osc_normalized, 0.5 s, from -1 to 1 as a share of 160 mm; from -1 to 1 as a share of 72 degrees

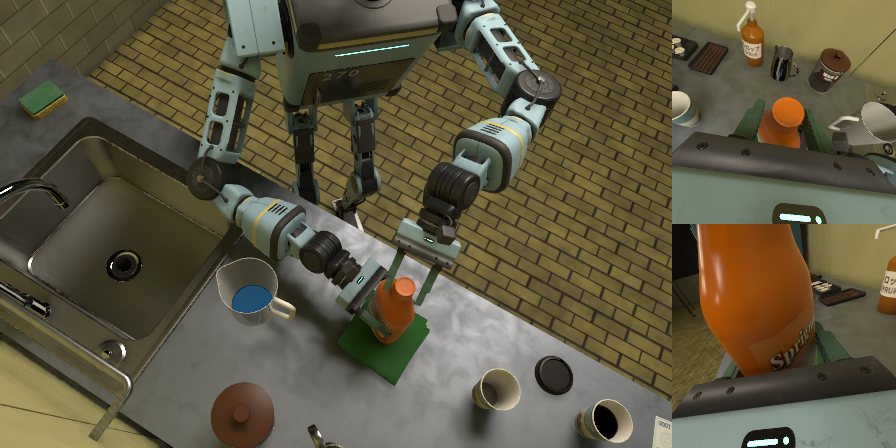R 696 -84 116, 80 59 -10, 59 -81 1, 73. L 684 -95 256, 63 -53 -57, -65 -76 -1, 52. Camera 913 -360 1138, -40 18 -90, 26 96 8

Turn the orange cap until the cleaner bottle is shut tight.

[0.001, 0.004, 0.000, 0.000, 0.000, 0.000, -0.15, -0.003, 0.001, 0.004, -0.010, -0.005, 0.525, 0.77]
